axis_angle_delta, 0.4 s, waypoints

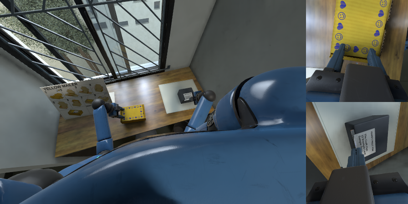R 373 -441 117, 42 -4 -91, 90 -9 42, 0. L 440 121 76, -6 -42 -91, -99 16 -1, 56. Base. Camera 87 -19 865, 43 -14 -89, -31 -95 0

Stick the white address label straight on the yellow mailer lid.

right position: 1.5 -0.1 1.6; rotation: 0.27 -0.35 0.90 0.4; gripper: 0.0
left position: 0.0 -0.1 -0.4; rotation: 0.45 0.89 0.02 0.9; gripper: 5.5
base: 0.0 0.0 0.0
